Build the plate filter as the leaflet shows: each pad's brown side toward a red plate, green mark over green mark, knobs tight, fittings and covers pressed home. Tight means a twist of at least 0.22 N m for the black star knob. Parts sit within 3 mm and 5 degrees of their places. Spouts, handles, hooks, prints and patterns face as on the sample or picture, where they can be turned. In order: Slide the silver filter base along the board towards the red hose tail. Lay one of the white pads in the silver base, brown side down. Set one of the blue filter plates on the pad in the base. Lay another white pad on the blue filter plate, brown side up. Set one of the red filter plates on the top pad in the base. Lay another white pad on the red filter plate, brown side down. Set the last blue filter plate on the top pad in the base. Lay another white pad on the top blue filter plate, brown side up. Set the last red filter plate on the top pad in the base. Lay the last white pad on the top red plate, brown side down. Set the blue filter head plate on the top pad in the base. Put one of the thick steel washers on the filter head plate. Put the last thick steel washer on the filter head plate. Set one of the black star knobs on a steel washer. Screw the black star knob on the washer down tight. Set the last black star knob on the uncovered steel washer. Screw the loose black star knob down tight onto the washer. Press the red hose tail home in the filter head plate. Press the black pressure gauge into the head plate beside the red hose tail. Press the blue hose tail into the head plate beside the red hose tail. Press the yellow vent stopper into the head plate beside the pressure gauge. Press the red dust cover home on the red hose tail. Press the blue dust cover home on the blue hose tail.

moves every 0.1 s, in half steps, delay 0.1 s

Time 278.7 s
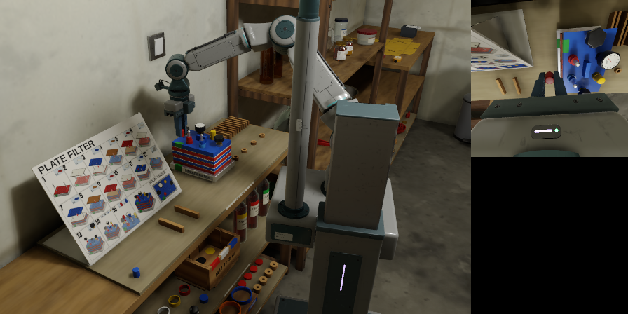C529 R451659592499600500549501587017e537577585

R517502551
R508500523
R502500507
R500500500
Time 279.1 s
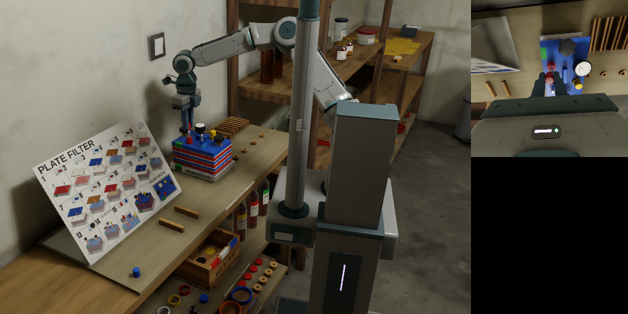C529 R454659601499600500549501587017e538577587

hold
R500500500
hold
hold
R501506502
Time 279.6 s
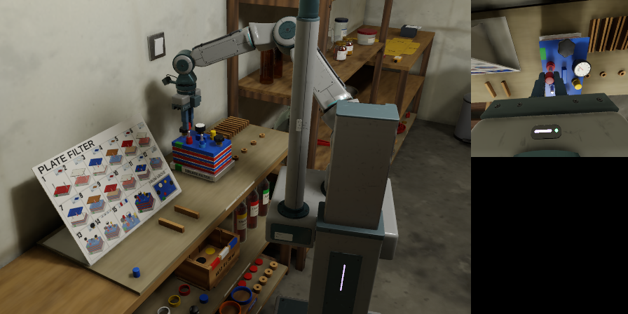C529 R454659601499600500549501587017e538577587

R501512504500502500500
R501518504
R501518502e501510511
R500520500
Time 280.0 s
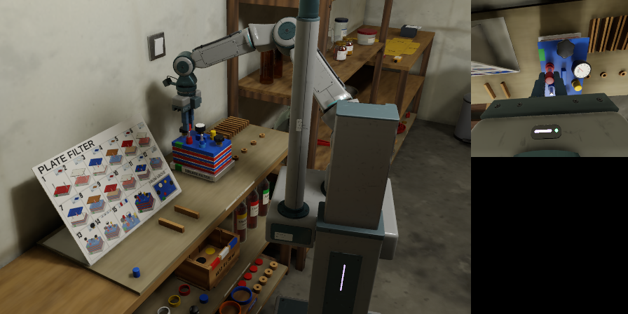C529 R454662602499600500550500587017e538579588

R500520500
R501518498
R501512498
R502506501
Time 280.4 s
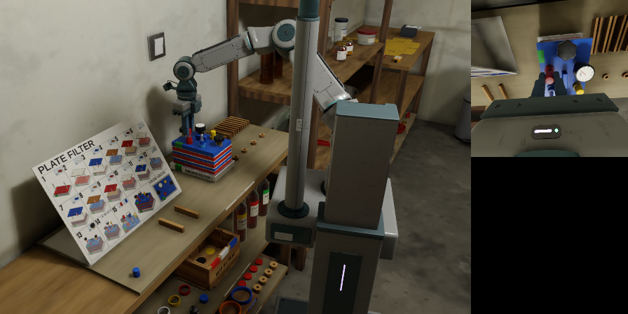C529 R454665601499600500550500587017e538580589

hold
R500504500
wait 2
R500510500
R500516500
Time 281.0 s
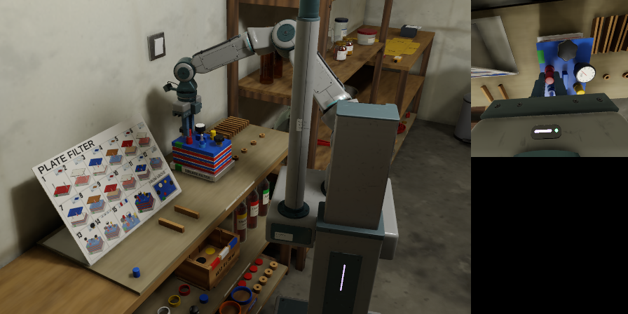C529 R454666602499600500550500587017e537580589

R500522500
R501526498
R501526498
R501528498
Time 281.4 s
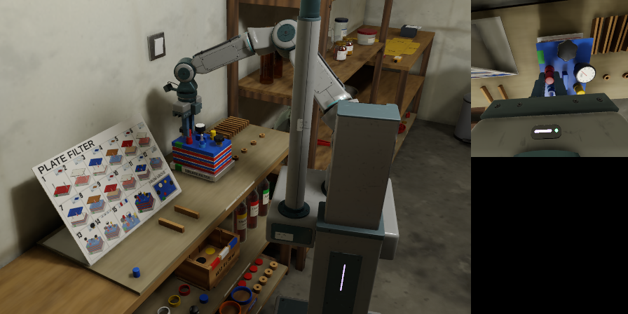C529 R454666602498600501550500587017e537580589

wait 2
R501520498
R501514498
R501508498
R501502498498500499514
hold
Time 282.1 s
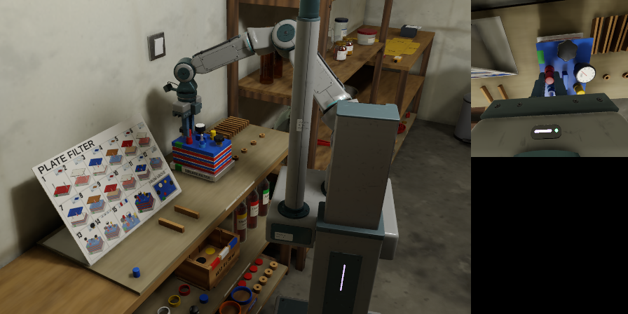C529 R454666602499600501550500587017e537580589

hold
hold
R501496502
R501484502
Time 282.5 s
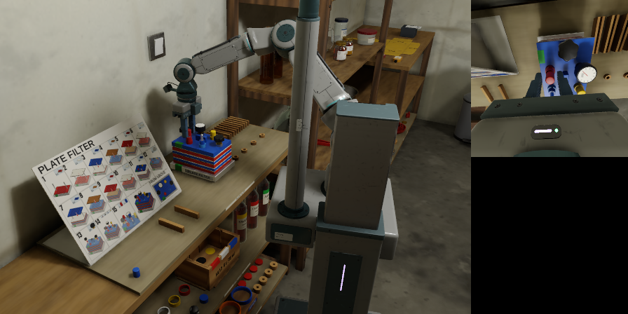C529 R454666601499600500550501587031e537580589

R500470500
R498464491
R497466480
R492480454
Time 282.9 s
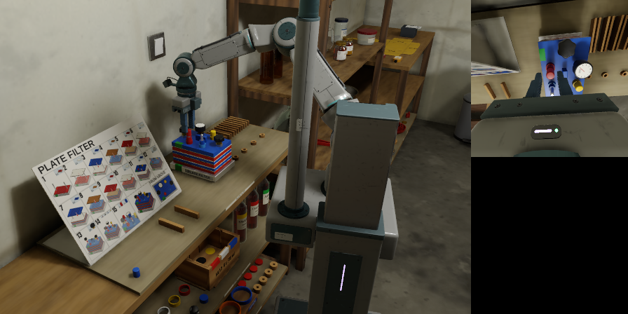C529 R454660600499600500550501587031e538578587

R487494428
R482506401e484486470
R482510389e480488467
R482510382e475488464
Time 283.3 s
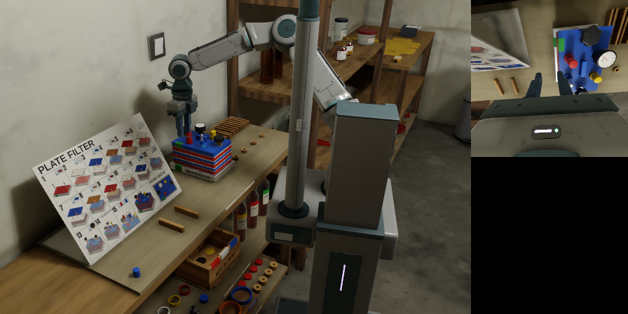C529 R451660583499600500550501587031e535575581

R480512382e470490460
R478514381e466494459
R479516384500498500500e462500458
R479516384e460502457
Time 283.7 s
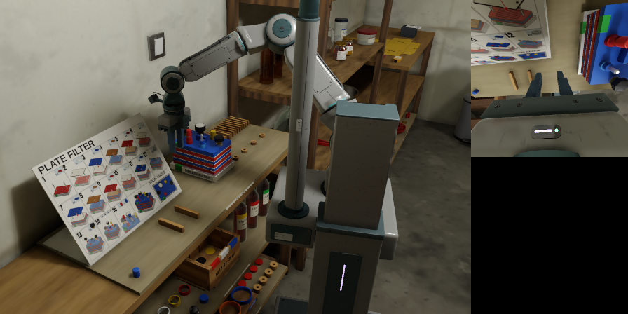C529 R447663559499600500549501587031e529573573

R481518384e458506457
R481518384
R479520384
R479520384
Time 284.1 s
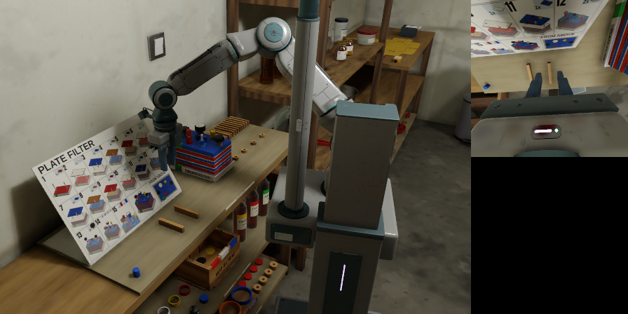C529 R443666536499600500549500587031e520575563

R479522384
R479524386
R479526386e451530445
R480532388e449536444
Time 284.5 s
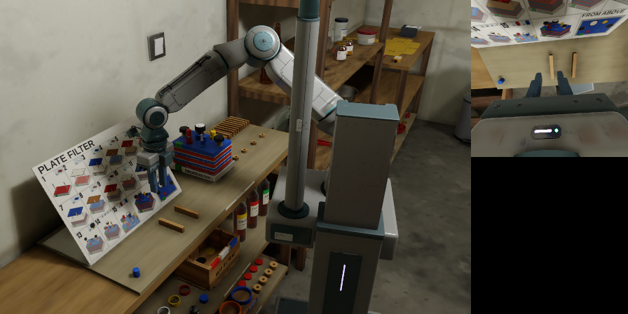C529 R439671513499600500549501587031e511579552

R480534388e451540440
R480540388
R481544391
R483548393
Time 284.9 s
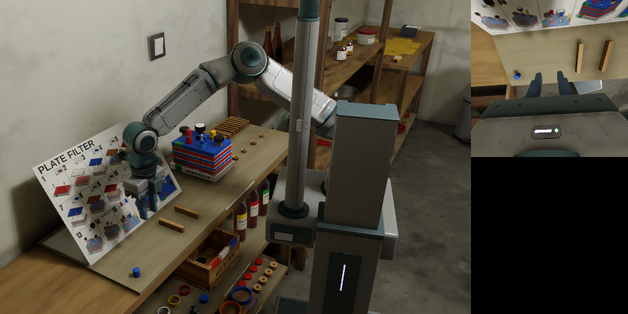C529 R435679490499600500549501587031e501587539

R482552397
R482558401
R485560415
R491548437
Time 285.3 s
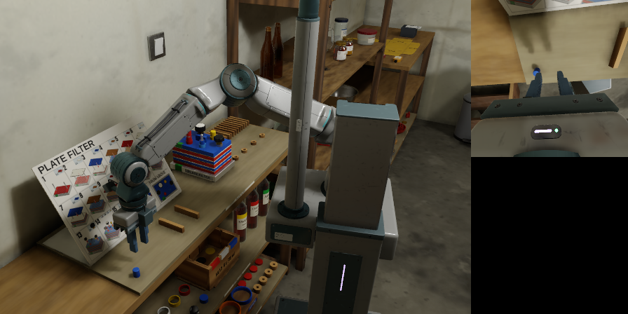C529 R432690471499600500549501587031e494599524

R494532461
R497516482
hold
hold
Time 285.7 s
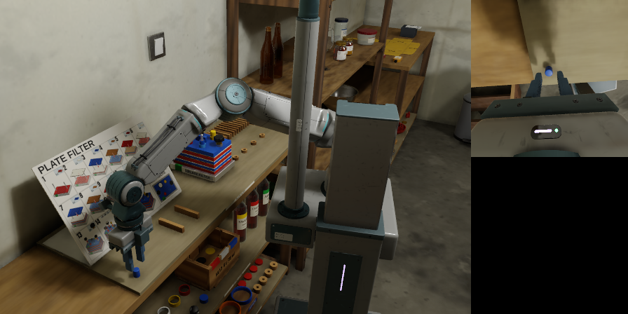C529 R431695466499600500549501587031e493603519

hold
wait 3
R500506500
R501516498
R501528498
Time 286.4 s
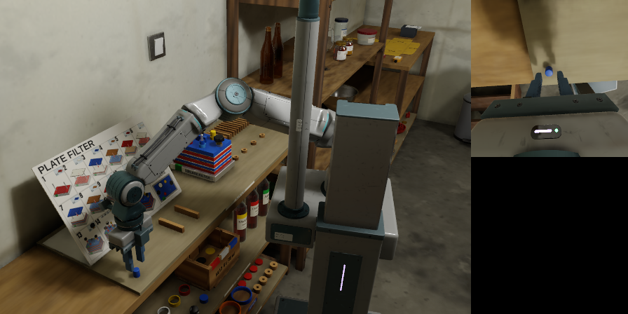C529 R431695466499600499549501587031e493604519

R501532498501500498500
R500528500e491524502
R500522500
R499512502
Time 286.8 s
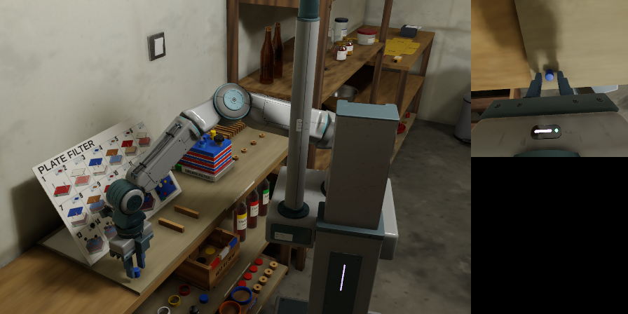C529 R431701465500600500549500587031e491608519

hold
hold
R500500500500500500469
hold
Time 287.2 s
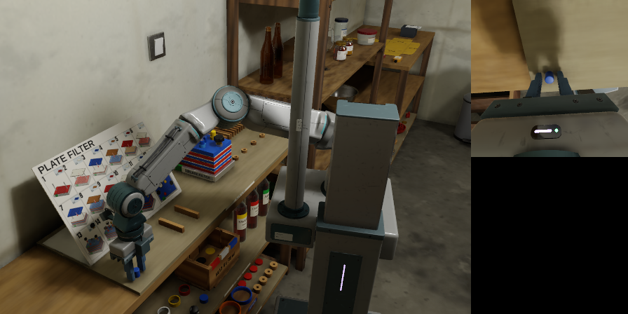C529 R431702465499600500549501587031e491608519

hold
hold
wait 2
R502486501
R503470505
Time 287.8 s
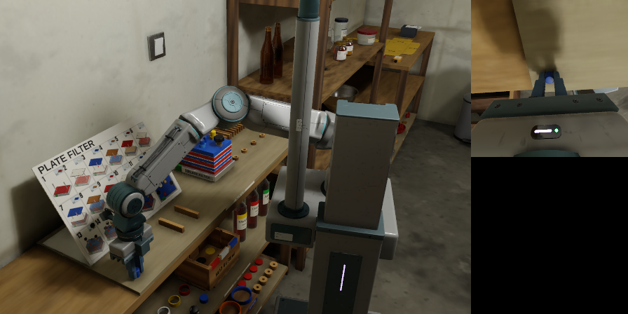C529 R431702465500600500549500587017e491608519

R507450525
R513438548
R519430572
R523428586
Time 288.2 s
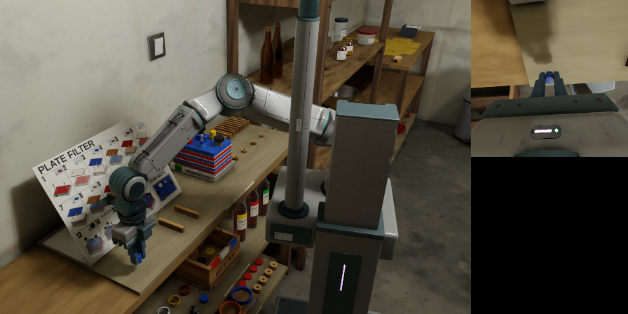C529 R433690474499600500549501587017e495597526

R527434595
R528438599e545440577
R529446602
R531450604
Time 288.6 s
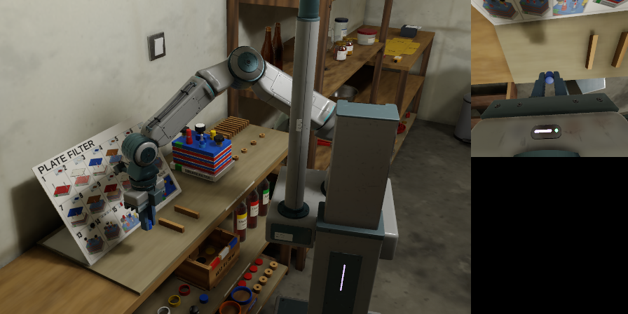C529 R438678493499600500549501587017e504585541

R532456607
R531460609500500500500
R533464611
R533468611e557468562
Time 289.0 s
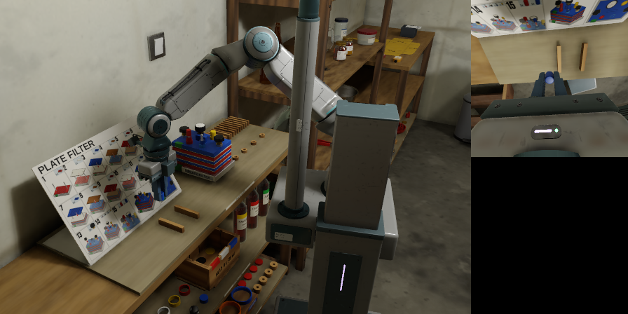C529 R444670515499600500549501587017e515575554

R533472609
R533476611
R533476611
R534478614500500500500
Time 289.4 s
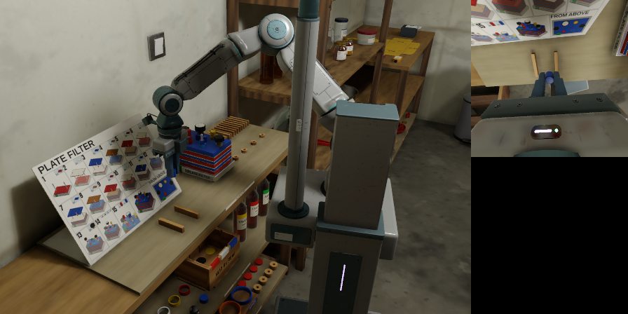C529 R451665537499600500549501587017e526570564

R534480614
R532480613e554490544
R532482613e550496543
R532484615e549498541
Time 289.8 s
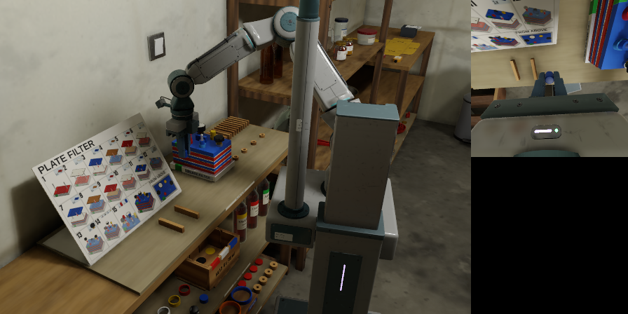C529 R457661560499600500549501587017e537567573

R534488616e545500538
R533490611
R531494609
R527498601
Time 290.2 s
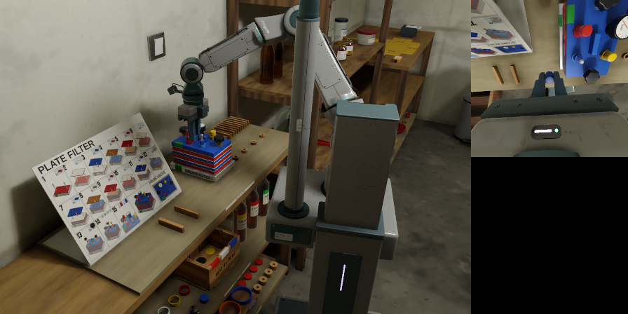C529 R463659582499600500549501587017e545568580

R522502577
R515502550
R508502523
R502500509
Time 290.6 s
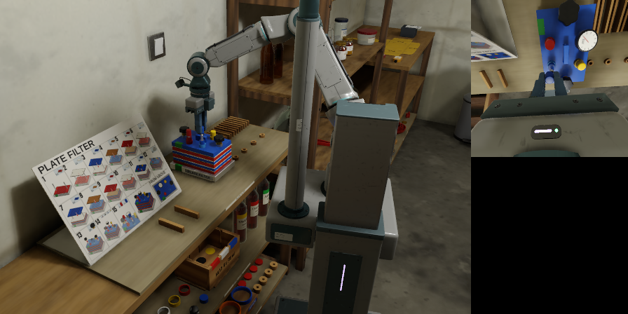C529 R467659594499600500549501587017e548569584

hold
hold
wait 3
R502506501
R502512501
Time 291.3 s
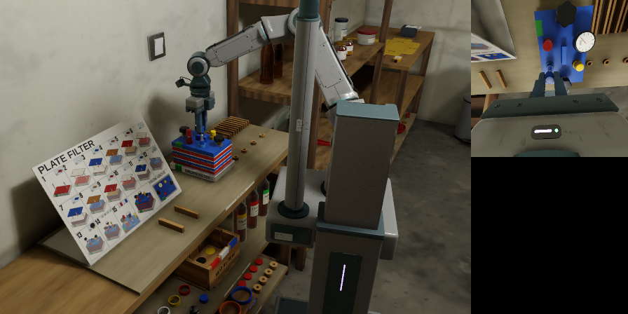C529 R466659594499600500549501587017e548569584

R502518501
R500520500
R500520500
R500520500
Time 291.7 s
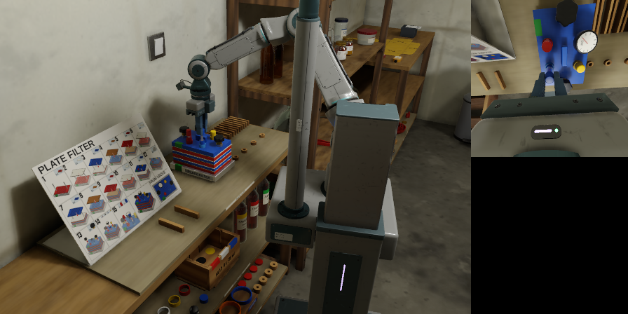C529 R467663594499600500549501587017e547571585

R500516500
R501512498
R500506500
hold
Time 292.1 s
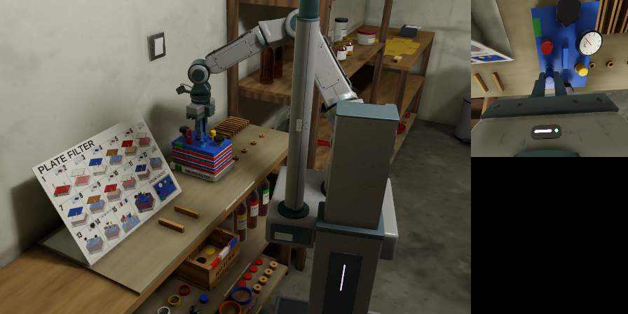C529 R467665594499600500549500587017e547571585

hold
R500510500
R500516500
R501522498e499510510
R501524498500500500500
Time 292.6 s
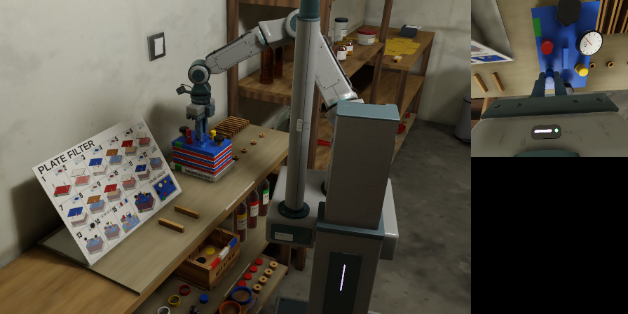C529 R466666595499600500549500587017e546572586

R501526498
R501528498
hold
hold
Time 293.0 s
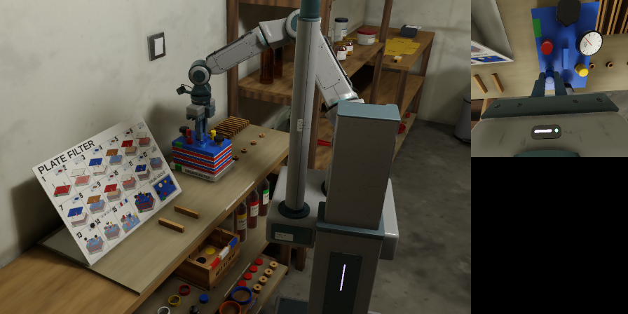C529 R466666595498600501549500587017e547572586

R501520498
R501512498
R501508498
R501502498498500499514
hold
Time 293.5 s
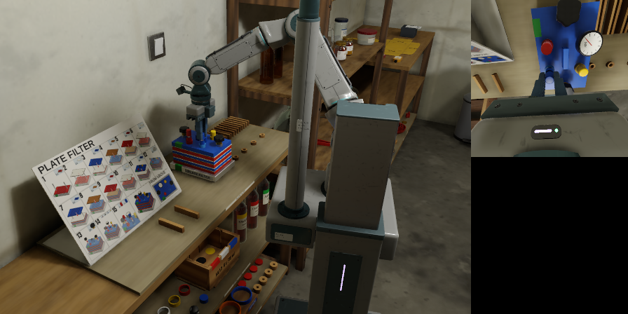C529 R466666595498600501549500587017e547572586

hold
hold
R501496502
R501484502
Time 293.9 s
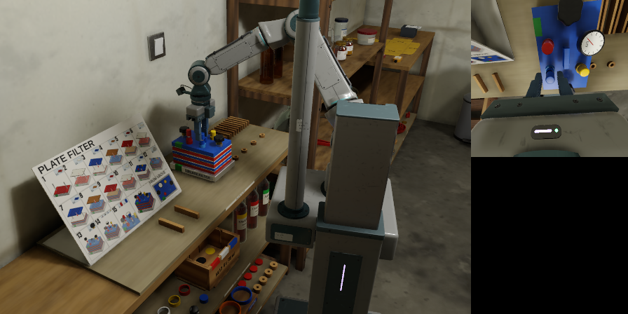C529 R466666594499600500549501587031e547572586

R502468501
R505442497
R515422492500500500540
R537412479500502500540
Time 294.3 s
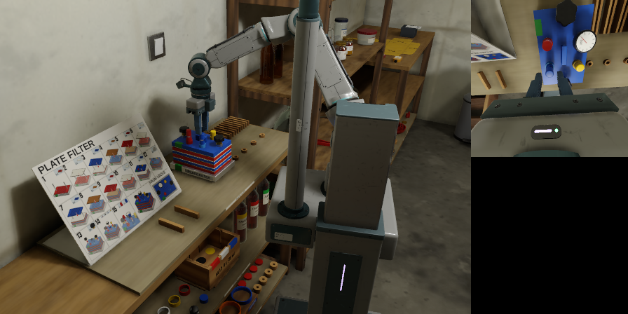C529 R468656594499600500549501587031e550567583

R562418466500500500540
R579434456500500500540e575440440
R582452455500500500539e574444436
R567472463
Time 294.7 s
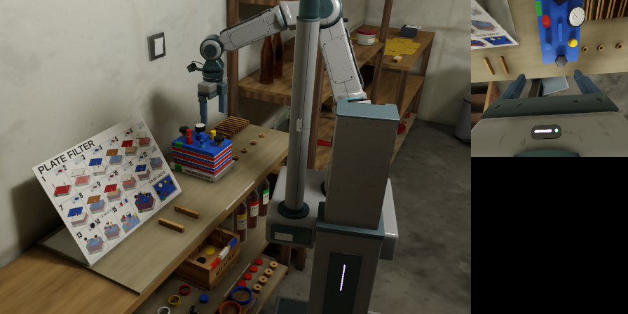C529 R481642586498600501549500587110e564556571

R544484475
R520494487
hold
hold
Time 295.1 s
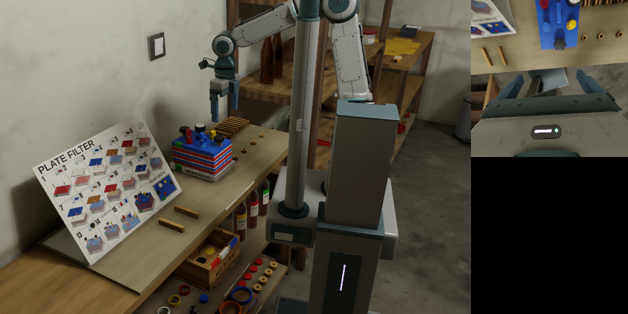C529 R487640583498600501549500587110e569552565

R500500500
hold
hold
R502500501
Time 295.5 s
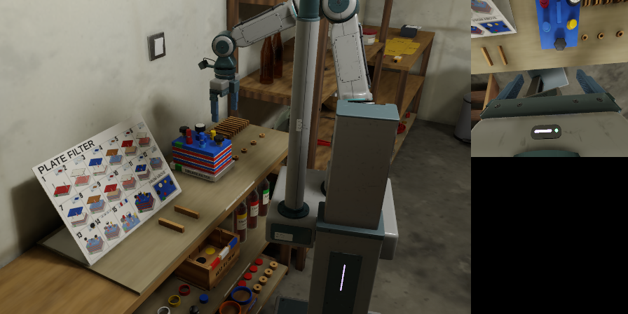C529 R487640583499600500549500587110e569552565

hold
hold
hold
hold
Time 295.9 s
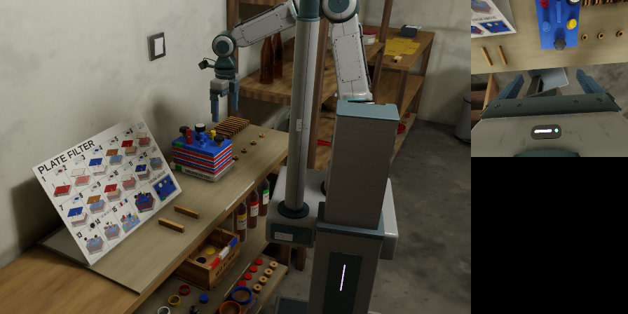C529 R487640583499600500549500587110e569552565

done
